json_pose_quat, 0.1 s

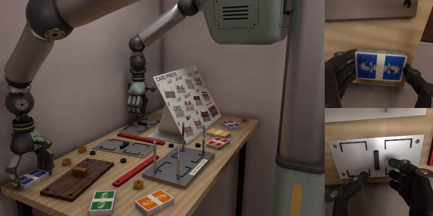R 593 -279 875, 0 0 -100, 1 100 0, 37, tips 0 -28 145, 23 26 147, 0 26 147, -23 26 147. L 617 302 820, 0 0 -100, -3 100 0, 83, tips 0 53 145, 23 -48 147, 0 -48 147, -23 -48 147. Base. Camera -126 799 1250, 47 -84 -27, -88 -48 -2
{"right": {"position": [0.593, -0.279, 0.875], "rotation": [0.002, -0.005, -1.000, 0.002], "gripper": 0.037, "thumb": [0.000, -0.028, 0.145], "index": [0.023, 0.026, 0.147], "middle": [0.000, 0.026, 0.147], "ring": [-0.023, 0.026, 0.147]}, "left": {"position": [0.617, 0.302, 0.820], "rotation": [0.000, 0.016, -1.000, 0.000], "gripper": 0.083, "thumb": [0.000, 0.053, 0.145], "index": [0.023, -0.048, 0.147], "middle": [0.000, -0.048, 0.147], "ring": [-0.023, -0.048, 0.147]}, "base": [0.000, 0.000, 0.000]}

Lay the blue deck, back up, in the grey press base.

{"right": {"middle": [0.000, 0.026, 0.146], "ring": [-0.023, 0.026, 0.146]}, "left": {"position": [0.617, 0.300, 0.841], "rotation": [0.000, 0.003, -1.000, 0.000], "gripper": 0.068, "thumb": [0.000, 0.027, 0.143], "index": [0.023, -0.032, 0.146], "middle": [0.000, -0.032, 0.146], "ring": [-0.023, -0.033, 0.146]}}
